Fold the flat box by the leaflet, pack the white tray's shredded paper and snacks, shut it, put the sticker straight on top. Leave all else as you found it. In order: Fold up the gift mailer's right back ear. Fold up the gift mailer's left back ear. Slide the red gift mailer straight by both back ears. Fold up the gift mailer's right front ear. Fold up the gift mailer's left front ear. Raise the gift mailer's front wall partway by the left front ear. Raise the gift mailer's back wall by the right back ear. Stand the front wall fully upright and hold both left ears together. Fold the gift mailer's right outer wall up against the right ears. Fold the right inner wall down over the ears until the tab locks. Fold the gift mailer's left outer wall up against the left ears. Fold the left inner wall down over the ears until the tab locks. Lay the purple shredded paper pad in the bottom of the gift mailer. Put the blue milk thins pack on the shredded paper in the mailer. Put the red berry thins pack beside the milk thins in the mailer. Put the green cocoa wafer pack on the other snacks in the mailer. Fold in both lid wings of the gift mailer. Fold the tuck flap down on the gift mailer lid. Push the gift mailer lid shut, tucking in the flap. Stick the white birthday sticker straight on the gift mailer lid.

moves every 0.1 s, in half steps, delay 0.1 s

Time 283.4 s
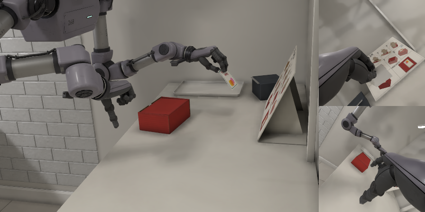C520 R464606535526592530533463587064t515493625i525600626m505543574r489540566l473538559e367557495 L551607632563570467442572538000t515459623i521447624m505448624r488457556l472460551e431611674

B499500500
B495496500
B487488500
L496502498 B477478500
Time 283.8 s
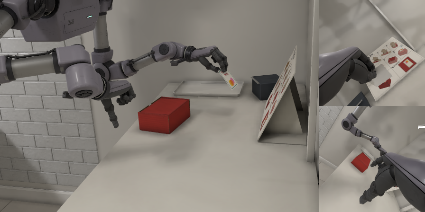C520 R463606535526592530533462587064t515493625i525600626m505543574r489540566l473538559e364557494 L550607632563570466442571539000t515459623i521447624m505448624r488457556l472460551e428611674

B468471499
B461464499
B456460499
B453457499
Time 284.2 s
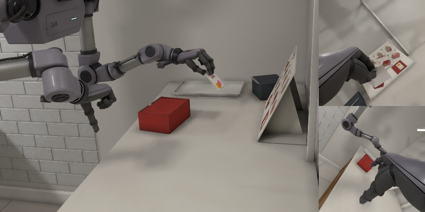C520 R448606529526592530533463587064t515493625i525600626m505543574r489540566l473538559e350557489 L535607625563570466442571539000t514459623i521448624m505448624r488457556l472460551e415611668

B452457499
B454458499
B458461500
B462465500
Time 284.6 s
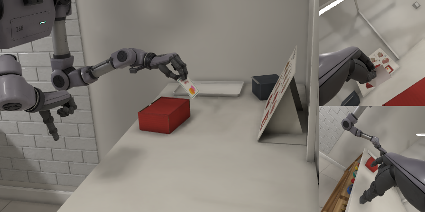C520 R422606519526592530533463587064t515493625i525600626m505543574r489540566l473538559e325557479 L509607615563570466442571539000t514459623i521448624m505448624r488457556l472460551e390611658

B469472499
B477479499
B487488500
hold
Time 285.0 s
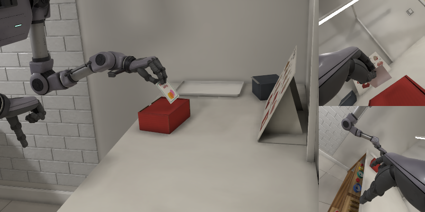C520 R403606511526592530533463586064t515493625i525600626m505543574r489540566l473538559e306557471 L491607607563570466442571539000t514459623i521448624m505448624r488457556l472460551e371611650

hold
hold
hold
hold
